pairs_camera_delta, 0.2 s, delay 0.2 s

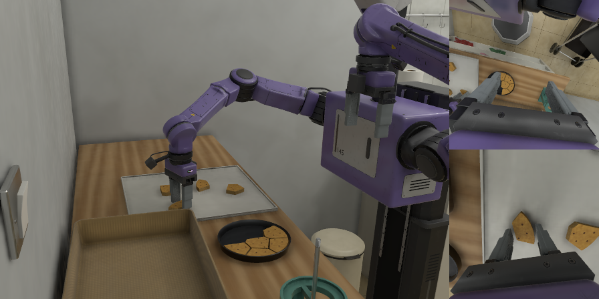R -126 149 1252, -1 95 31, -63 -25 73, 48. L 309 -52 948, -1 95 32, 34 30 -89, 94. Base. Camera 566, 1 -95 -32

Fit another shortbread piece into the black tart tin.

R: grip=-2 | L: position x=+0 y=+0 z=+0
